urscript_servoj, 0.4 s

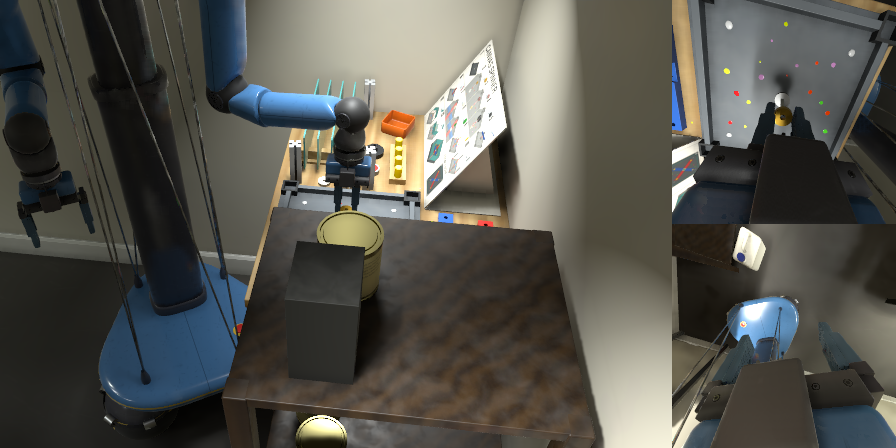R joints 0 -39 142 0 -95 0, 232 -215 163, 14 0 -99, 0 -100 0, 94. L joints 37 -11 116 9 -101 -65, 338 366 118, 15 -9 -98, -50 -87 0, 26. Torso joints 792. Base. Camera 1264 -96 1043, -66 31 -69, 41 91 2
servoj([-0.0084, -0.6749, 2.4699, -0.0019, -1.6507, 0.0050]) # right
rq_move(0) # right
servoj([0.6462, -0.1984, 2.0259, 0.1640, -1.7571, -1.1333]) # left
rq_move(184) # left
set_torso([0.792])
set_base([0.000, 0.000, 0.0000])

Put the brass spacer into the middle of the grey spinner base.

servoj([0.6460, -0.2046, 1.9659, 0.1620, -1.6904, -1.1432]) # left
rq_move(208) # left
set_base([0.000, 0.000, -0.0001])
